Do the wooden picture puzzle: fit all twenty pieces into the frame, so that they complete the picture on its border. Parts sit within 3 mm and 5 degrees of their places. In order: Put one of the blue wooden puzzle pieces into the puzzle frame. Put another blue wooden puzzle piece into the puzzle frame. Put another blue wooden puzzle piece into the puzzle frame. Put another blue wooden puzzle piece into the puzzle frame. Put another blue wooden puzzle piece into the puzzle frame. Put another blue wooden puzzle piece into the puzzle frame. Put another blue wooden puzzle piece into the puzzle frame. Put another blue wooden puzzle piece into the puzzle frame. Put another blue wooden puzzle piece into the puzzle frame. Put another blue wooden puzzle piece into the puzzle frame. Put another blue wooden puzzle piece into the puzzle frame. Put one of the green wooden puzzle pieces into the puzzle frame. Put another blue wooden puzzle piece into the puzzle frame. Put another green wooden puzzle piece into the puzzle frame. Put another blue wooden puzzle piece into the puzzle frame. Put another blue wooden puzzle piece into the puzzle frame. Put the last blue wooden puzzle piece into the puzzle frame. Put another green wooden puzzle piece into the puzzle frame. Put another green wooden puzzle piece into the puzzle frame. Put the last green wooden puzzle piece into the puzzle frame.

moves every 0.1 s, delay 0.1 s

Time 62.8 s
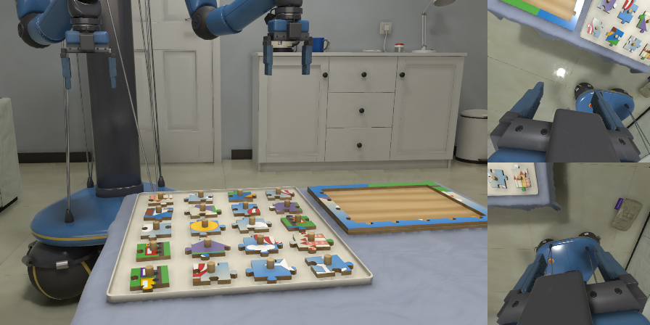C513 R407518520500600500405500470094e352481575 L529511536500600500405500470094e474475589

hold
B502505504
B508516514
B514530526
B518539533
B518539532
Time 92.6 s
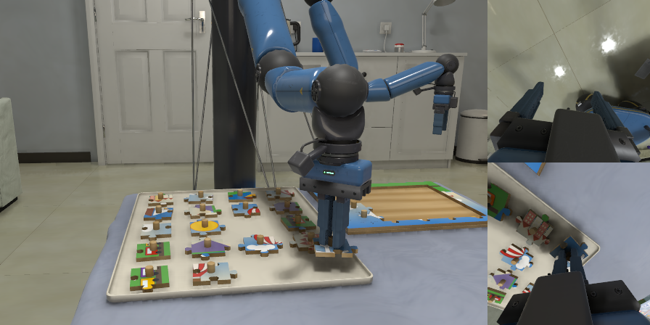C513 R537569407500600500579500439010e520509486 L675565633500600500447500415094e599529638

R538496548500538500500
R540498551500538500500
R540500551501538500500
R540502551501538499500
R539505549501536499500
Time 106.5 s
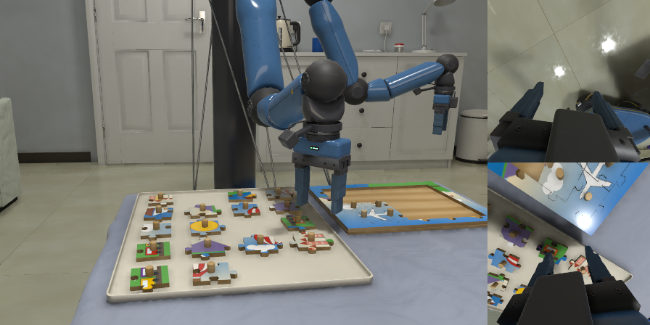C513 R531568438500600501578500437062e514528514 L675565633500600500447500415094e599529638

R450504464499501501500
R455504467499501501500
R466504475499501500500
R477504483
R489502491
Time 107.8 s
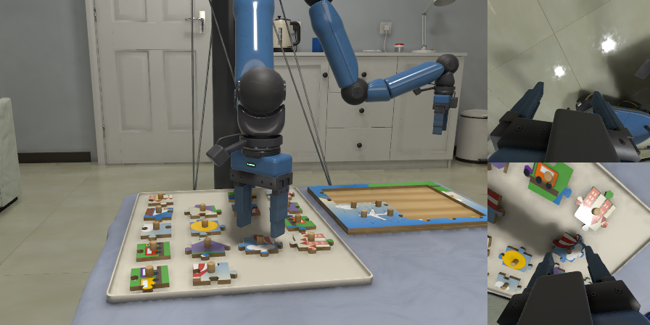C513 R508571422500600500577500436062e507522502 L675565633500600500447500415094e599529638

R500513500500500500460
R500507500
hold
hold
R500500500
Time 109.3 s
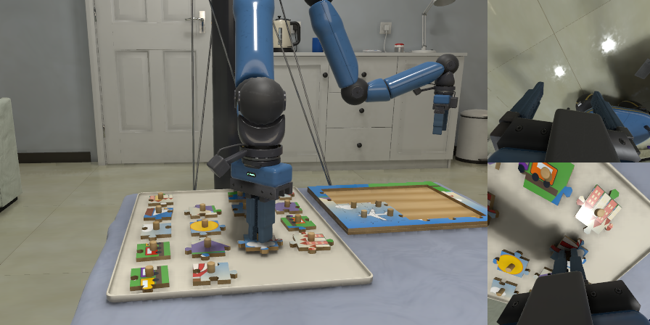C513 R508573422500600500577500436010e507523502 L675565633500600500447500415094e599529638

R518484508
R532489514
R545493519501499500500
R551495522
R554496524500499500500
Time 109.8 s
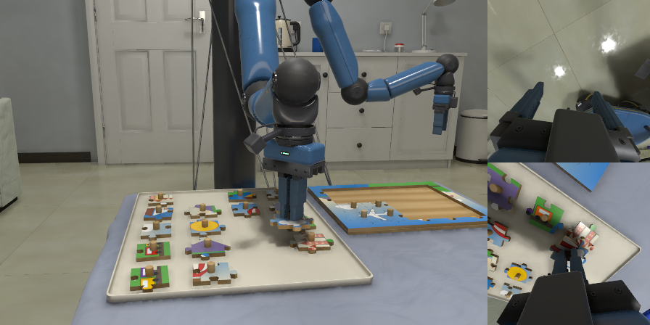C513 R528567431500600500577500436010e514525508 L675565633500600500447500415094e599529638

R554498524500498500500
R554499523
R554500523500499499500
R554501524500499499500
R554502524500499499500
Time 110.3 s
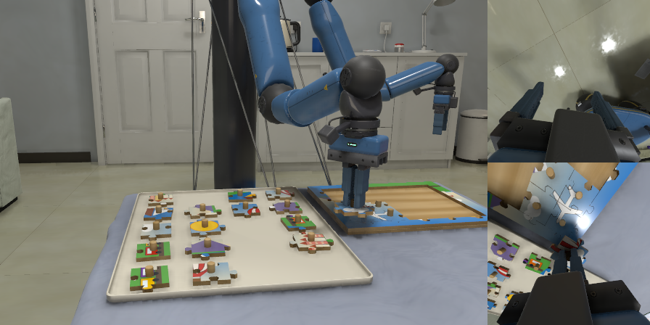C513 R555567443499600500579500438010e522527513 L675565633500600500447500415094e599529638

R553502523500498499500
R551503522
R548504521501499500500
R537504516
R523504510
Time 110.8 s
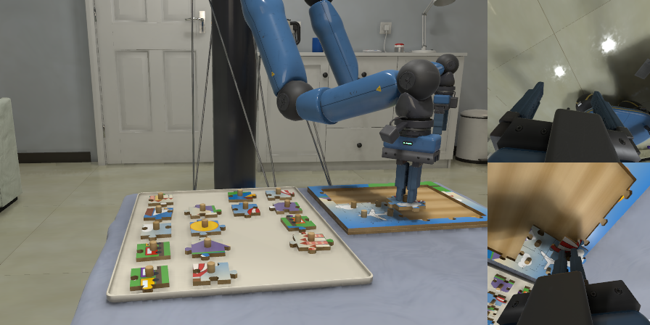C513 R585569456499600500580501440010e535525516 L675565633500600500447500415094e599529638

R511502505
R503500501
hold
hold
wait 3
R500505500
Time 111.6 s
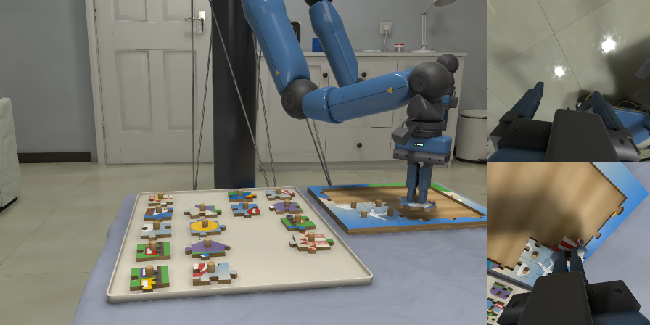C513 R588569457500600500580500440010e536524516 L675565633500600500447500415094e599529638

R500510500
R500510500
R500507500
R500505500
R500503500
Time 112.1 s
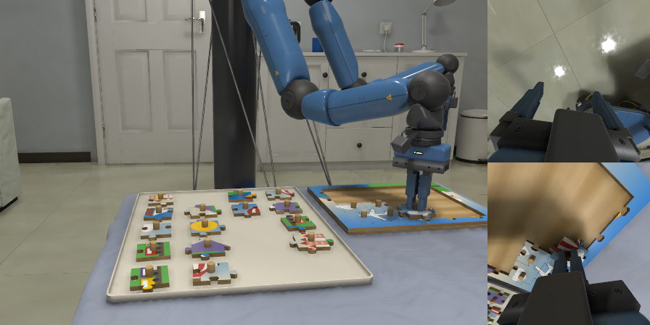C513 R588574457500600500580500440010e536524516 L675565633500600500447500415094e599529638

R500501500
R500501500
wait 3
R501500501
hold
R499500501
R499500500
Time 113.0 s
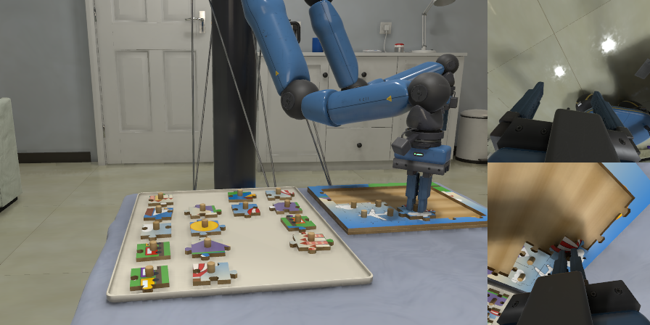C513 R588574457500600500580500440010e535525516 L675565633500600500447500415094e599529638

R499500499
hold
R500499499
hold
hold
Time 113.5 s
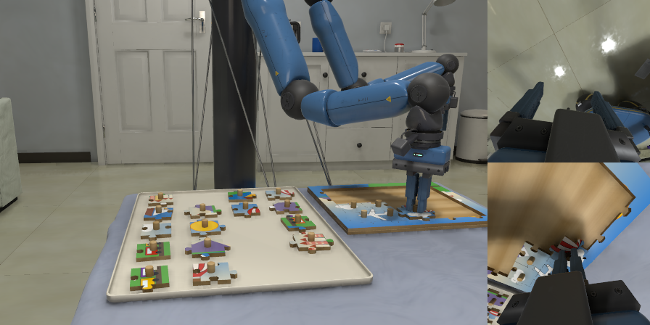C513 R588574457500600501580500440010e536524516 L675565633500600500447500415094e599529638

R500500500
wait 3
R500503500
R500505500
R500503500
hold
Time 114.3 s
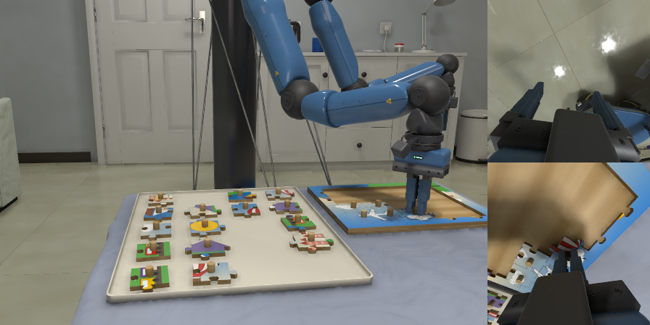C513 R588576457500600500580500440010e536524516 L675565633500600500447500415094e599529638

hold
R500500500500500500510
hold
hold
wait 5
R500494500500508500540
